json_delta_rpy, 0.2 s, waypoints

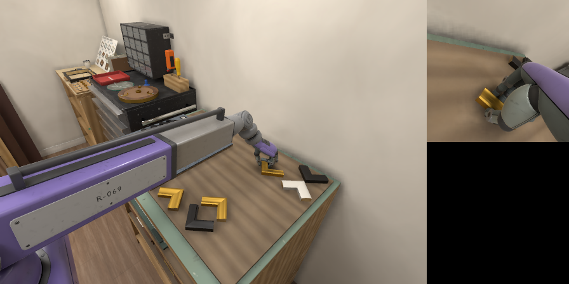R 824 74 27, 1 -1 -100, 74 -67 1, 21, tips 17 30 123, 21 67 123, 3 65 124, -8 32 78, -19 33 70. Base. Camera 244 -320 590, 51 65 -57, 79 -61 1

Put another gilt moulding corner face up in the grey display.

{"arm": {"position": {"x": 0.2, "y": 0.0, "z": -0.3}, "grip": 0.07, "thumb": {"thumb_x": 0.7, "thumb_y": 19.2, "thumb_z": -6.9}, "index": {"index_x": 0.0, "index_y": -7.0, "index_z": -1.3}, "middle": {"middle_x": 0.7, "middle_y": -8.7, "middle_z": -3.0}, "ring": {"ring_x": 0.0, "ring_y": -0.1, "ring_z": -0.3}, "little": {"little_x": 0.3, "little_y": 0.2, "little_z": 0.3}}, "base": {"forward": 0.1, "left": 0.0, "turn_left": 0.0}}
